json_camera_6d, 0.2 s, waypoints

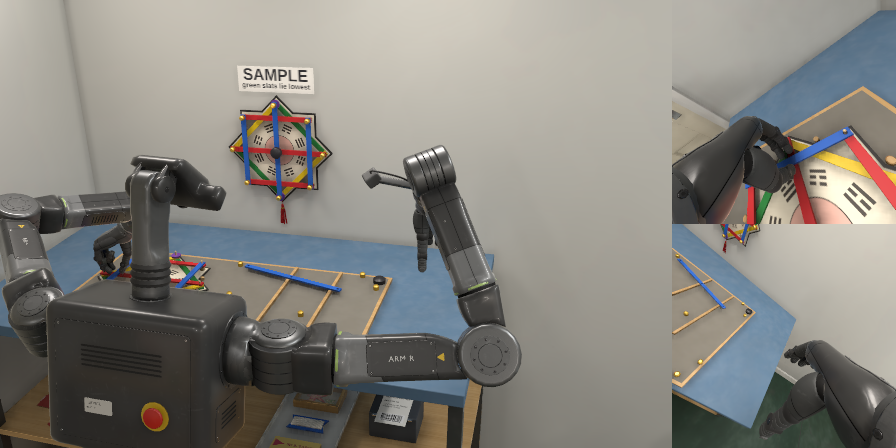R 170 52 1333, 2 92 39, 28 -38 88, 96, tips 15 -12 123, 21 106 124, 4 106 125, -13 107 122, -28 104 102. L -559 112 1829, -3 90 44, 98 11 -17, 15, tips 15 -33 124, 24 -63 125, 6 -62 125, -10 -41 61, -21 -39 58. Base. Camera 853, -3 -92 -39
{"right": {"position": [0.170, 0.052, 1.333], "rotation": [-0.960, -0.088, 0.266, 0.279, -0.382, 0.881], "gripper": 0.096, "thumb": [0.015, -0.012, 0.123], "index": [0.021, 0.106, 0.124], "middle": [0.004, 0.106, 0.125], "ring": [-0.013, 0.107, 0.122], "little": [-0.028, 0.104, 0.102]}, "left": {"position": [-0.559, 0.112, 1.829], "rotation": [0.204, -0.428, 0.881, 0.979, 0.112, -0.173], "gripper": 0.015, "thumb": [0.015, -0.033, 0.124], "index": [0.024, -0.063, 0.125], "middle": [0.006, -0.062, 0.125], "ring": [-0.010, -0.041, 0.061], "little": [-0.021, -0.039, 0.058]}, "base": [0.000, 0.000, 0.000]}

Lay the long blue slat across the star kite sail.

{"right": {"position": [0.171, 0.052, 1.333], "rotation": [-0.960, -0.088, 0.266, 0.279, -0.383, 0.881], "gripper": 0.096, "thumb": [0.015, -0.012, 0.123], "index": [0.021, 0.106, 0.124], "middle": [0.004, 0.106, 0.125], "ring": [-0.013, 0.107, 0.122], "little": [-0.028, 0.104, 0.102]}, "left": {"position": [-0.559, 0.112, 1.829], "rotation": [0.204, -0.428, 0.881, 0.979, 0.112, -0.172], "gripper": 0.019, "thumb": [0.015, -0.030, 0.125], "index": [0.024, -0.063, 0.125], "middle": [0.006, -0.064, 0.125], "ring": [-0.010, -0.041, 0.064], "little": [-0.021, -0.039, 0.059]}, "base": [0.000, 0.000, 0.000]}
